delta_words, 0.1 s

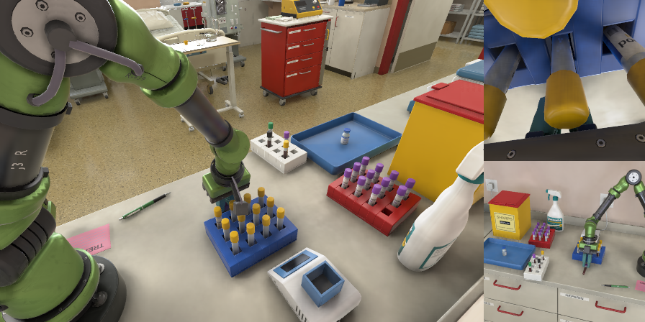R -68 461 431, -15 96 24, -86 -1 -51, 15. Camera 477, -3 61 79, 100 5 0

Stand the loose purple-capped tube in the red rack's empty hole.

R right 0 tipaway 0 close 4
